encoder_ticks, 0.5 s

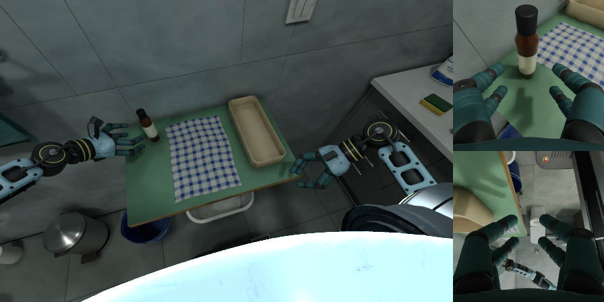R joints -35 39 28 118 -88 94 2, 279 -292 928, 0 71 -71, -100 1 1, 28, tips 19 -22 131, 19 22 131, -19 22 131, -19 -22 131. L joints 61 63 -90 97 -57 15 -147, 556 182 941, 54 -65 -54, -77 -64 0, 64, tips 19 40 131, 19 -40 132, -19 -40 132, -19 40 131. Torso joints 774. Base. Camera 117 -18 1459, 50 -14 -86, -27 -96 0
1651,2496,2369,3392,1048,3116,2076,28,19,-22,131,19,22,131,-19,22,131,-19,-22,131,2746,2767,1021,3147,1402,2214,381,64,19,40,131,19,-40,132,-19,-40,132,-19,40,131,774,0,0,2048

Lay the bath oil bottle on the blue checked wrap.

1651,2495,2369,3392,1048,3115,2075,28,19,-22,130,19,22,131,-19,22,131,-19,-22,131,2448,2580,1372,2979,1499,2262,98,59,19,38,131,19,-38,131,-19,-38,131,-19,38,131,775,0,0,2048
